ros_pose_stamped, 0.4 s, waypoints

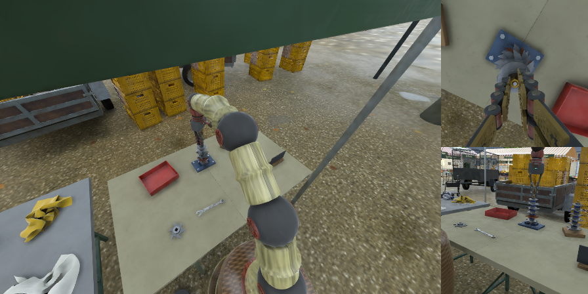R 741 122 213, 1 1 -100, -79 62 0, 11. Base. Camera 59 173 856, 68 -18 -71, -25 -97 0
pose: {position: {x: 0.7411, y: 0.1217, z: 0.2133}, orientation: {x: -0.436, y: 0.900, z: 0.002, w: 0.004}}
gripper: {position: 0.0105}
base: {forward: 0.0000, left: 0.0000, turn_left: 0.000}

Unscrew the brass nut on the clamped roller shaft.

pose: {position: {x: 0.7413, y: 0.1220, z: 0.2135}, orientation: {x: -0.775, y: 0.632, z: 0.000, w: 0.006}}
gripper: {position: 0.0000}
base: {forward: 0.0001, left: 0.0000, turn_left: 0.000}
